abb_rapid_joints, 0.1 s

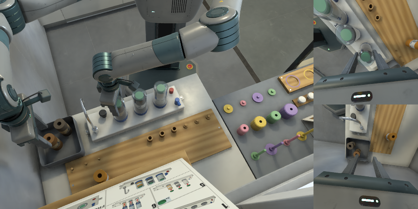R joints 108 44 -96 69 100 -100 93, 706 -403 242, 0 0 -100, 93 38 0, 55. L joints 110 -12 -108 76 -65 75 164, 546 -201 133, 0 0 -100, 99 -12 0, 58. Torso joints 594. Base. Camera 933 -56 964, -43 1 -90, -1 100 1
T_ROB_R: MoveAbsJ [107.8,43.7,-96.0,68.7,99.5,-100.2,92.8], vmax, fine, tool0;
T_ROB_R: g_MoveTo 55.1;
T_ROB_L: MoveAbsJ [110.0,-11.8,-107.9,76.1,-65.3,74.6,164.3], vmax, fine, tool0;
T_ROB_L: g_MoveTo 57.7;
Set_torso [593.9];
Set_base [0.0,0.0,0.0];

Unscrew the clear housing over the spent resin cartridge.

T_ROB_L: MoveAbsJ [108.1,-11.2,-105.4,76.2,-68.0,76.8,142.2], vmax, fine, tool0;
T_ROB_L: g_MoveTo 72.7;
Set_base [0.0,0.1,0.0];
